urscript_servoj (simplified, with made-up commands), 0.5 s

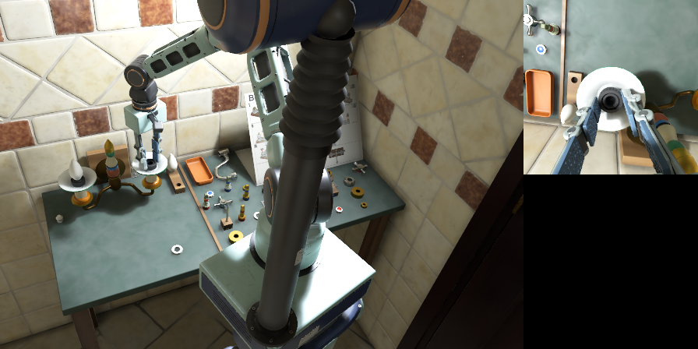R joints 29 59 46 89 -50 54 -155, 586 3 163, 1 0 -100, -14 99 0, 35. Torso joints 422. Base. Camera -355 473 1049, 53 -52 -67, -64 -76 9
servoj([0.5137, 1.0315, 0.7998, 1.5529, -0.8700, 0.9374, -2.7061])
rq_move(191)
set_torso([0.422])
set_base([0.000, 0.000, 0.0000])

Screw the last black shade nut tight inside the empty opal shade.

servoj([0.4243, 0.9726, 0.6473, 1.5410, -0.7022, 0.8746, -1.9309])
rq_move(201)
